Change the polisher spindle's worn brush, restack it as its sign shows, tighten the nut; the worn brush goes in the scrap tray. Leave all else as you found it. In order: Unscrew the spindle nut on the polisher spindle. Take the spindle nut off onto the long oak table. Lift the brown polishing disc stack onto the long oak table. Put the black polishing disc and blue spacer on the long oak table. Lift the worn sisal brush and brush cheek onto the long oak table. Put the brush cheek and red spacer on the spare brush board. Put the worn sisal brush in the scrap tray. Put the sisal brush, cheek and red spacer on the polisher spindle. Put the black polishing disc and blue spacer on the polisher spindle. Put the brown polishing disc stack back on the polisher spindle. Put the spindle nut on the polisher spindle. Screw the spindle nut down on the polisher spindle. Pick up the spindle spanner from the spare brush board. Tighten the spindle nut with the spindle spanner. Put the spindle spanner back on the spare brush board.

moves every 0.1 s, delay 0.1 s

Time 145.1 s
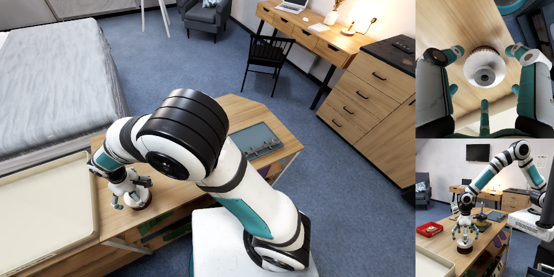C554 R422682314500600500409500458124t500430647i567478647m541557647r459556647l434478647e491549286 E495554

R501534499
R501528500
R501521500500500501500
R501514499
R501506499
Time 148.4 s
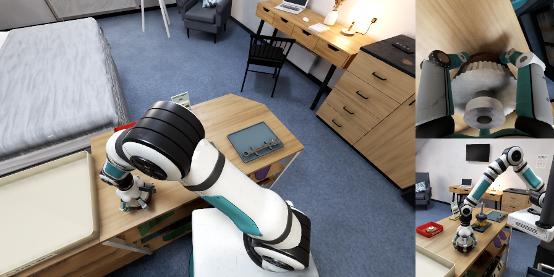C554 R422697314500600500409500457096t500442647i553483646m533545646r467544646l448483646e483557289 E495554

R501478499
hold
hold
hold
R501498500
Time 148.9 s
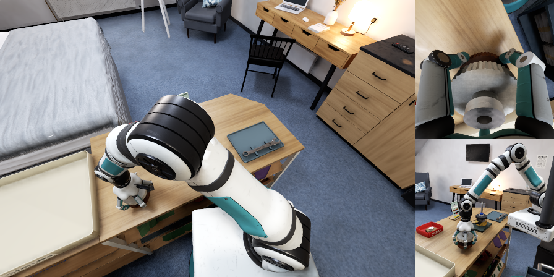C554 R422691314500600500409500457096t500442647i553483646m533545646r467544646l448483646e487553288 E495554

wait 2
R505491508500499500500
R511483517500498500500m479474491r521475491
R518474528500497500500
R522469534500496500500
R524465537500495500500
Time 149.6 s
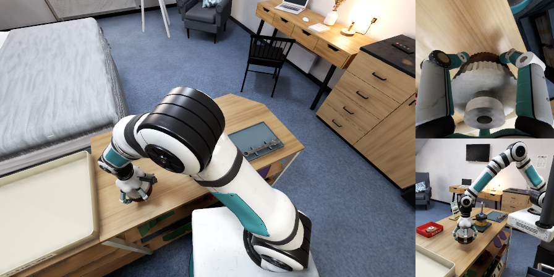C554 R426685321500600500411500455096t500442647i553483646m533545646r467544646l448483646e492550290 E495554

R525465537500495500500
R528465536500495500500
R530465534501495500500
R532464531501495499500
R534464529500495499500
